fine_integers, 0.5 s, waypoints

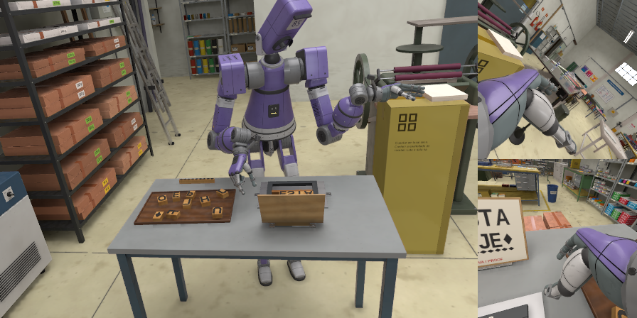R 442 -195 101, 32 32 -89, 70 -71 0, 38, tips 15 10 124, 15 83 126, 6 44 74, -10 40 66. L 389 509 387, 71 69 -14, 69 -72 -6, 96, tips 15 12 123, 21 -106 124, 4 -106 125, -13 -107 122. Base. Camera 1723 -324 820, -91 7 -42, 12 99 -9
44210,-19534,10100,-26785,-10942,-6404,3771,1509,1041,12448,1513,8269,12561,649,4355,7380,-968,4002,6561,38945,50939,38693,-19069,-7121,-16220,9600,1505,1196,12310,2111,-10564,12424,397,-10617,12530,-1255,-10692,12153,0,0,0

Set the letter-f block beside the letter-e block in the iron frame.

44649,-34387,9996,-29925,-3111,-7296,3826,1502,984,12447,1521,8236,12558,650,4357,7391,-970,4001,6571,38939,50933,38698,-19068,-7126,-16218,9600,1503,1195,12310,2112,-10563,12425,397,-10617,12530,-1257,-10692,12153,4,12,-1
